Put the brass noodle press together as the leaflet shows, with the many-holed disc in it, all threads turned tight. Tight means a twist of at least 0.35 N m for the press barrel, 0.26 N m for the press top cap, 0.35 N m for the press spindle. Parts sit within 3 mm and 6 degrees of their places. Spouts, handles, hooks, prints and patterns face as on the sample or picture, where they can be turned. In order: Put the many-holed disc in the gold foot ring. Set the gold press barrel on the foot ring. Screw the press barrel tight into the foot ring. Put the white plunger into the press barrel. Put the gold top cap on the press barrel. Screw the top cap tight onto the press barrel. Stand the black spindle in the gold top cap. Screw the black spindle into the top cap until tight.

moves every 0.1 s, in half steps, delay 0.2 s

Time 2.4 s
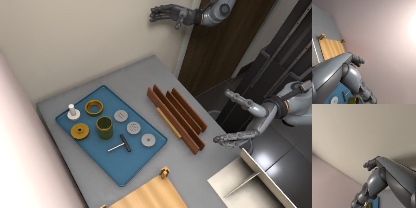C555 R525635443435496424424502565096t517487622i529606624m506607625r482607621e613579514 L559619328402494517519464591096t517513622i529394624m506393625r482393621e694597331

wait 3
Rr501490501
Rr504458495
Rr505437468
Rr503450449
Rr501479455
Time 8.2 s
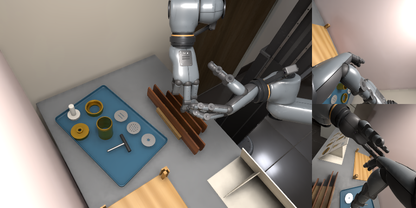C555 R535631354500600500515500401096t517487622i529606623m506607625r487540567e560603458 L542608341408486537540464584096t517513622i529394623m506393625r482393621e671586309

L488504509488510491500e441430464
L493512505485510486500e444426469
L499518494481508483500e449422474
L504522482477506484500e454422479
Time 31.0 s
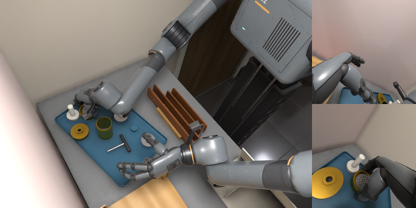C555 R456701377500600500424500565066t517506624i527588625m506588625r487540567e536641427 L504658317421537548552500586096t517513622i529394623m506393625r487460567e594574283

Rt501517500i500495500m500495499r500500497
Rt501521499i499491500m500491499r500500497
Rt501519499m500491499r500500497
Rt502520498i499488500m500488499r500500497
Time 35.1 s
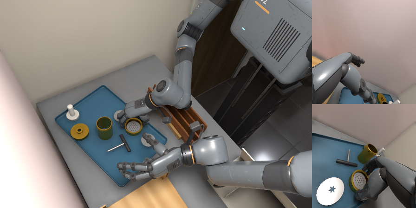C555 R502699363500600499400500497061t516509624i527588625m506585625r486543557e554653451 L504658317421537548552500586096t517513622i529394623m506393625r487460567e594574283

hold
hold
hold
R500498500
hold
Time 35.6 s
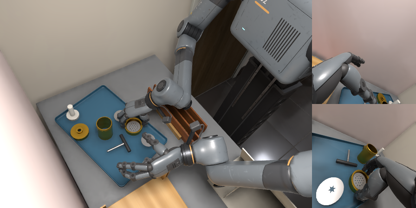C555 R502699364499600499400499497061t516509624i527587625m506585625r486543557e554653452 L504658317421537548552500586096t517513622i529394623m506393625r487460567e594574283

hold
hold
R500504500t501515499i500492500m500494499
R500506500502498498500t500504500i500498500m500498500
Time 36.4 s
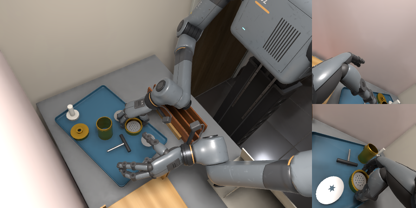C555 R502700364500600500400500494064t516507624i527589625m506587625r486543557e554653452 L504658317421537548552500586096t517513622i529394623m506393625r487460567e594574283

R500512498500494500500t500493500i501506500m500507500r500499502
R500506498t501492500r500499505
Rt501495500i500502500r500499505
Rr500499505
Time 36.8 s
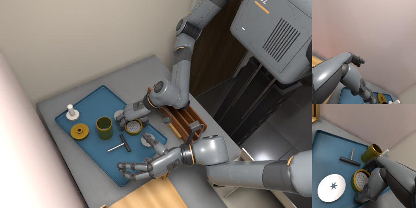C555 R502702363501600501401501487074t516502624i528594625m506592625r487542558e553653452 L504658317421537548552500586096t517513622i529394623m506393625r487460567e594574283

Rr500499505
Rr500499504
Rt500502500i500499500m500497500
R500496500t500507500i499493500m500492500
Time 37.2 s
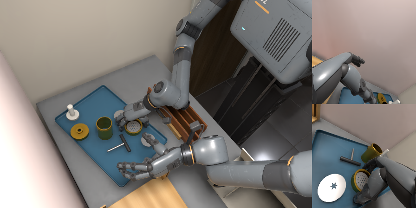C555 R502702363500600500401500487079t517499624i528594625m506594625r487541566e553653452 L504658317421537548552500586096t517513622i529394623m506393625r487460567e594574283

R500494498500498500500t500511500i499490500m500488500
Rt500510500i499490500m500490500
Rt500502500i500502500m500500499
Rt501509500i500499500m500497499r500500499
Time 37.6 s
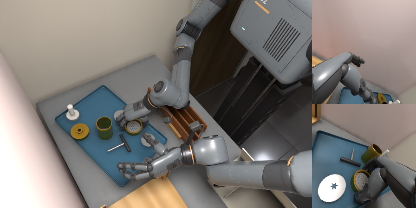C555 R502702362501600500401501487064t517505624i527586625m506585625r487540566e553653452 L504658317421537548552500586096t517513622i529394623m506393625r487460567e594574283

R500498502500498500500t501520499i500493500m500492498r500500497
Rt501526498i499487500m500487498
Rt501524498r500500497
Rt502526497i499485499m500484498r500500497
Rr500500497
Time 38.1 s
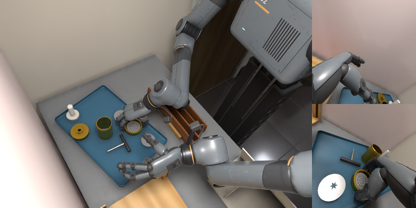C555 R501702363501600501401501486062t516508624i527587625m506586624r487540563e553653453 L504658317421537548552500586096t517513622i529394623m506393625r487460567e594574283

R502496500i499486499r500500497
R500484500r500500497
R496470504
R479468517
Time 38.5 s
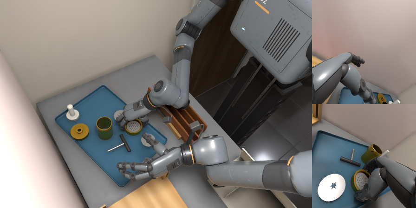C555 R502701363501600501401501486062t516507624i527586625m506585625r487540560e553653453 L504658317421537548552500586096t517513622i529394623m506393625r487460567e594574283

R461474533m500486497r500501499
R450484542498498500500e481486535
R444492544498496502500
R441498538500496502500r500501499
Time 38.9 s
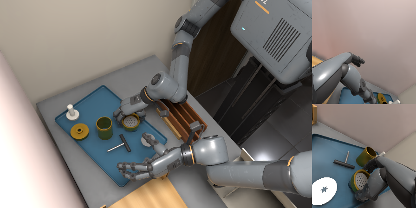C555 R497696366500600501401501486062t516507624i527586625m506585625r487541558e551652455 L504658317421537548552500586096t517513622i529394623m506393625r487460567e594574283

R437498526500496500500
R433498516500494500500
R432500507500490500500
R430502505500490502500
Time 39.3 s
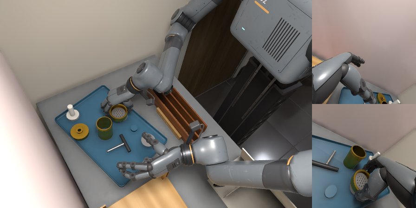C555 R484695374500600500402500483062t516507624i527586625m506585625r487542557e546648461 L504658317421537548552500586096t517513622i529394623m506393625r487460567e594574283

R432506503500494502500
R454518500500496500500
R476526497
R490522496e494498494
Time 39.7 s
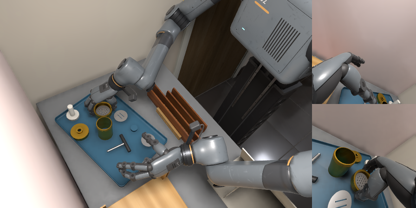C555 R469696375500600500403500476062t516507624i527586625m506585625r487542557e540645459 L504658317421538548552500586096t517513622i529394623m506393625r487460567e594574283

R498516498e496498498
hold
hold
hold
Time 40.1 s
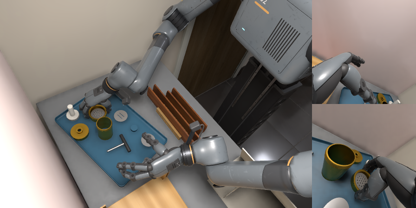C555 R465701375500600500403500476062t516507624i527586625m506585625r487542557e538644457 L504658317421537548552500586096t517513622i529394623m506393625r487460567e594574283

R502500500t501514499i500493500m500493499
R500502500t501500500i500499500m500499500
R500502500500502500500t500499500i500501500m500501500
R500496502t500499500i500502500m500502500
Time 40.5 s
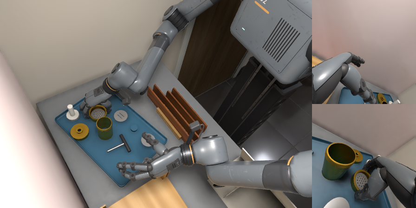C555 R466701375500600500403500476063t516507624i527586625m506585625r487542557e538644457 L504658317421537548552500586096t517513622i529394623m506393625r487460567e594574283

R502478502500502500500t500499500i500502500m500502500
R500454500t500498500i500503500m500503500
R502426494500502500500t500492500i501508500m500510500r500499504
R509410484r500499505
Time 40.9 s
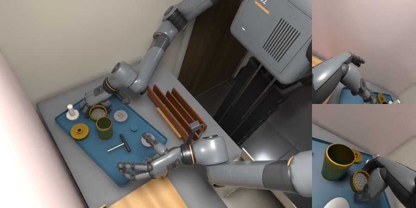C555 R466698375500600500403500477067t516504624i527589625m506587625r487542557e538644458 L504658317421537548552500586096t517513622i529394623m506393625r487460567e594574283

R517414467502488500500r500499505
R526430447502472500500r500499505e472482487
R531460429500454500500r500499505e473480485
R535490423500442498500e477482483
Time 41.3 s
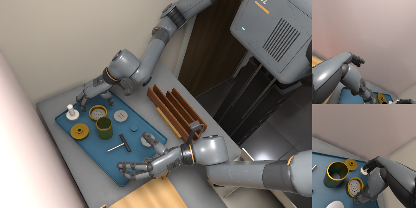C555 R468680370499600500404500471083t516497624i528596625m506597625r487541562e534641456 L504658317421537548552500586096t517513622i529394623m506393625r487460567e594574283

R528502441500452498500
R517504465500470500500
R509504484498486500500
R504502496
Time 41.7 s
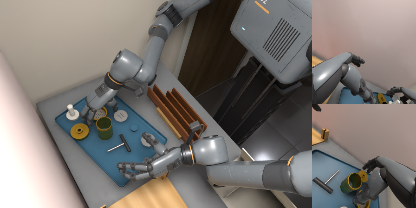C555 R474677357500600501419500442084t516496624i528596625m506597625r487540566e530639453 L504658317421537548552500586096t517513622i529394623m506393625r487460567e594574283

R500500500
R500500500500500500500
hold
R500500498e518518489
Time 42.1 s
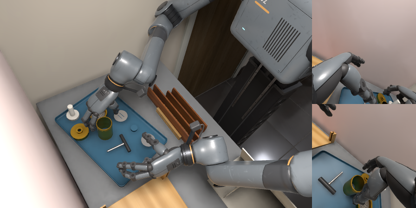C555 R475678354500600500422500437084t516496624i528596625m506597625r487540566e530638453 L504658317421537548552500586096t517513622i529394623m506393625r487460567e594574283

R500498498e539536473
Re549542466
Re551538462
R500500500e552532458
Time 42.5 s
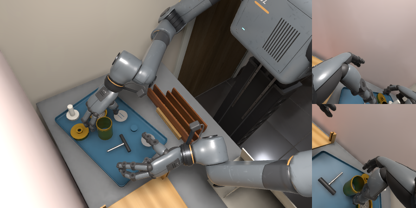C555 R475678354500600500422500437084t516496624i528596625m506597625r487540566e537644448 L504658317421537548552500586096t517513622i529394623m506393625r487460567e594574283

Re552528456
Re535518469
hold
hold
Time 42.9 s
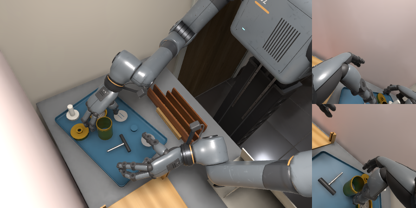C555 R475678354500600500422500437084t516496624i528596625m506597625r487540566e545649441 L504658317421537548552500586096t517513622i529394623m506393625r487460567e594574283

hold
R500510500500498500500t500505500i500497500m500495500
R500524500500496500500
R500540500500494500500i500497500m500495500
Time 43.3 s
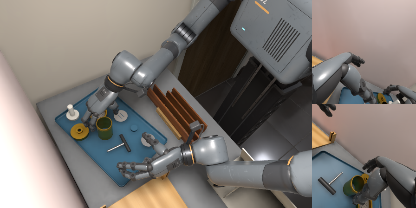C555 R475679354500600500423500437081t516498624i528595625m506596625r487540566e547650440 L504658317421537548552500586096t517513622i529394623m506393625r487460567e594574283

R500546500500494500500t500503500i500497500m500497500
R500538502500494500500i500497500
R500524502t500506500i500499500m500497500
Rt500501500m500499500
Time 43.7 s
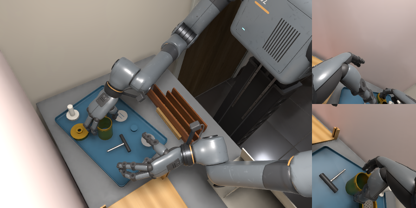C555 R475687354500600500425500434073t517502624i528592625m506591625r487540566e547651440 L504658317421537548552500586096t517513622i529394623m506393625r487460567e594574283

R500502500t500505500i500498500m500497500
R500500500t500499500i500499500m500501500
Rt500498500m500501500
Rt500501500i500499500m500497500
Rt500508500i499493500m500491500
R500500500498498500500t500511500i499490500m500488500
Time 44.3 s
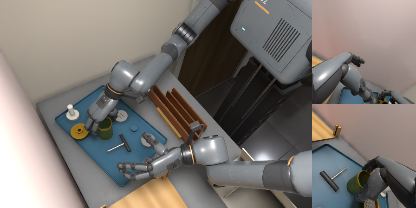C555 R475689355500600500426500433068t517505624i527590625m506589625r487540566e548651441 L504658317421537548552500586096t517513622i529394623m506393625r487460567e594574283

Rt500510500i499490500m500488500
Rt500498500i499489500m500495500
Rt501503499i500499499m500498499
R500500500502498500500t501514498i500497499m500494498r500500498
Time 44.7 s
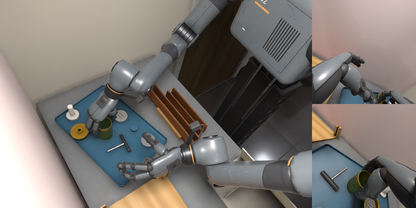C555 R475689354500600499426499432051t516512624i527580625m506579625r487540566e548651441 L504658317421537548552500586096t517513622i529394623m506393625r487460567e594574283

Rt502526496i500493499m500490497r500500497
Rt502527496i499490499m500489497r500500497
Rt502528495i499487498m500485496r500500497
R500498500i499486498r500500497
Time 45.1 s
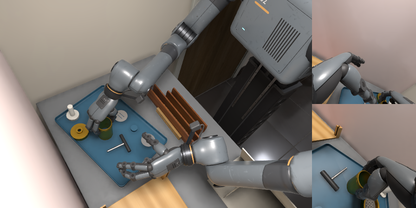C555 R475689355500600500427500432048t517513623i526579625m506578625r487540564e547651441 L504658317421537548552500586096t517513622i529394623m506393625r487460567e594574283

Rr500500497
Rt501527494r500500497
hold
R500496500r500501498
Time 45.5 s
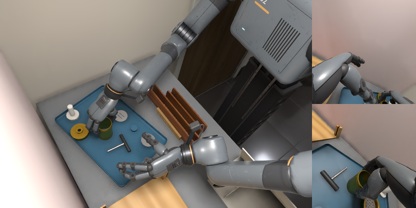C555 R475689354500600500427500432048t517514624i526579625m506578625r487540561e547651441 L504658317421537548552500586096t517513622i529394623m506393625r487460567e594574283

hold
hold
R500478502498492500500r500501499
R500462504498482500500
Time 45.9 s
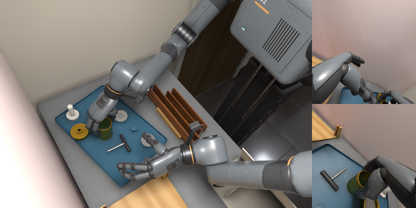C555 R475689354500600500427500432048t516514623i526578625m506578625r487541558e547651441 L504658317421537548552500586096t517513622i529394623m506393625r487460567e594574283

R498462508500458500500
R498472512500434500500
R493480516500424500500
R493486516500422498500
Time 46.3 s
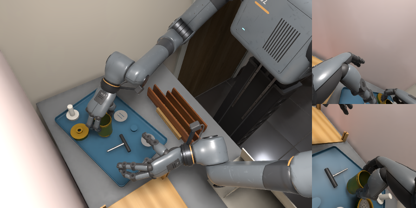C555 R475683356500600500445500417048t516514623i526578625m506578625r487542557e544649444 L504658317421537548552500586096t517513622i529394623m506393625r487460567e594574283

R493488514500424498500
R491486516498422500500
R489488524500422500500
R485492533500422498500
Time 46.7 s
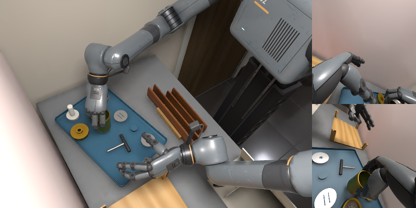C555 R473680359499600500507500400048t516514623i526578625m506578625r487542557e528638448 L504658317421537548552500586096t517513622i529394623m506393625r487460567e594574283

R480496541500422498500
R478496545500422498500
R478496547500424498500
R480496545500426500500
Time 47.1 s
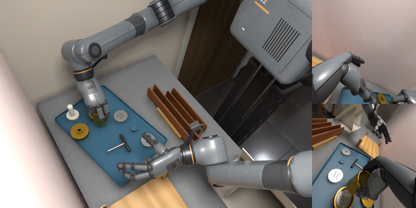C555 R470680366500600500555500417048t516514623i526578625m506578625r487542557e521629443 L504658317421538548552500586096t517513622i529394623m506393625r487460567e594574283

R487496534500444500500
R493494522502466500500t503527495i499487498r500501499
R498496512502484500500
hold
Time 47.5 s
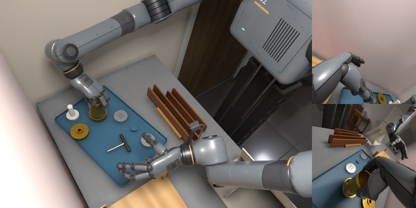C555 R466680374500600499587499451048t516514623i526578625m506578625r487542557e515618432 L504658317421537548552500586096t517513622i529394623m506393625r487460567e594574283

hold
hold
hold
hold
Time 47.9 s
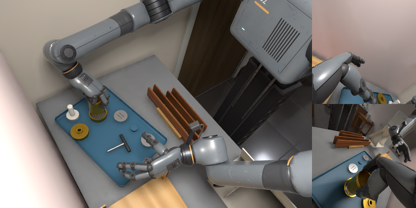C555 R466680375500600499589500455048t516514624i526578625m506578625r486543556e514617430 L504658317421537548552500586096t517513622i529394623m506393625r487460567e594574283

hold
R502498500
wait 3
R502498498
R502502496
R502506496
R500506498
